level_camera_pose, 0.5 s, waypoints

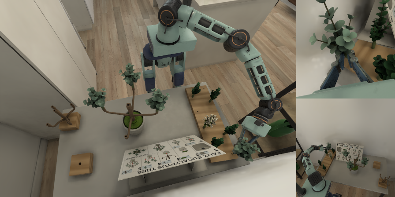R 436 755 129, -52 51 -69, -80 0 60, 11. Base. Camera 843, -3 86 51, 100 3 0
R609689282448551431420500560011 B500500500

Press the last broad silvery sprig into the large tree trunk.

R599660285438550440431500572000
